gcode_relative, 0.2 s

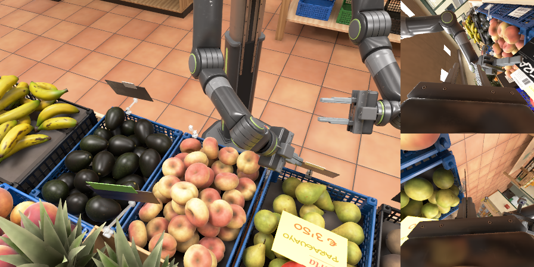R 572 -159 202, 19 72 -66, -61 62 50, 1. L 521 -78 328, -42 -91 1, 56 -27 -79, 40. Camera 941 -562 880, -63 20 -75, 33 94 -2

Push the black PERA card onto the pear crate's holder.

T1 G91 G1 X0.1 Y0.5 Z-4.9 A0.0 B0.0 C0.0 S0.0
